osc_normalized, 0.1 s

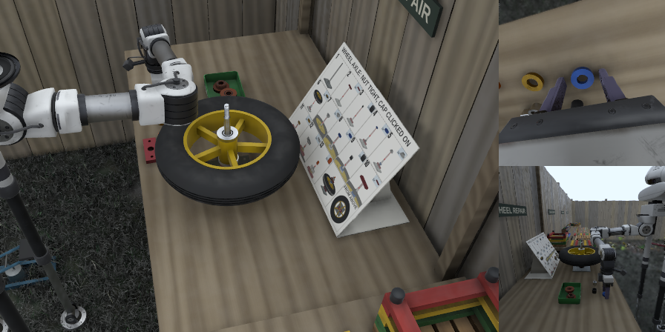R 566 375 814, 0 0 -100, -5 100 0, 58. Base. Camera 578 -919 1823, 14 69 -71, 98 -19 1

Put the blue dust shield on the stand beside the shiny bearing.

[0.000, 0.000, 0.000, 0.000, 0.000, 0.000, 0.68, 0.000, 0.000, 0.000]
